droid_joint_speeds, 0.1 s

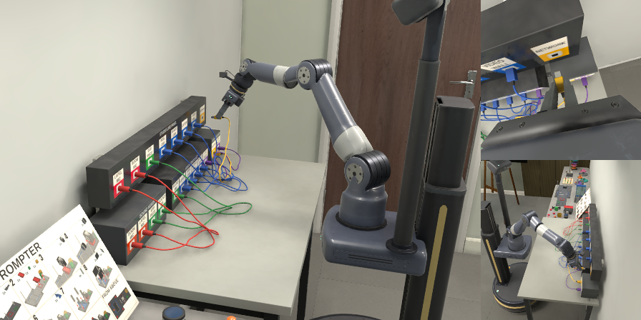R joints 38 50 42 22 65 -45, 644 -366 205, 53 1 -85, 2 -100 -1, 14. Torso joints 422. Base. Camera 92 1609 758, 21 -92 -34, -97 -24 3

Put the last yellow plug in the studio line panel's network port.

[-0.03, 0.17, -0.18, 0.11, -0.09, 0.01, 1.00, 0.000, 0.000, 0.000, 0.00]
